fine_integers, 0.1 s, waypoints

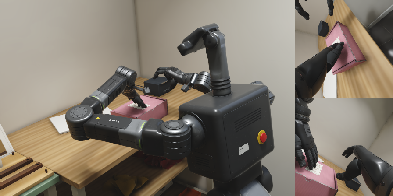R 511 -139 179, 78 16 -61, 60 12 79, 66, tips 15 6 125, 24 87 125, 6 87 125, -10 40 66, -21 39 59. L 529 48 86, 25 27 -93, -36 92 17, 27, tips 55 -104 74, 30 -141 99, 7 -150 105, -18 -145 98, -40 -123 85. Base. Camera -603 853 701, 72 -59 -37, -65 -76 -8
51065,-13900,17892,15206,18658,9148,6595,1500,637,12477,2367,8720,12538,604,8744,12529,-983,4000,6586,-2091,3894,5947,52891,4784,8607,-4880,27853,3303,2706,5504,-10375,7431,3003,-14117,9918,653,-15045,10480,-1770,-14475,9751,-3973,-12286,8479,0,0,0

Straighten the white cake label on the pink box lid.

51109,-13929,17852,15209,18646,9141,6519,1511,689,12475,2363,8772,12532,597,8686,12522,-998,3994,6510,-2058,3896,5966,52482,5109,11191,-4555,27939,3787,2279,5503,-10370,7438,3376,-13811,10214,1171,-14586,11028,-1764,-14426,9773,-3969,-12272,8524,37,15,4
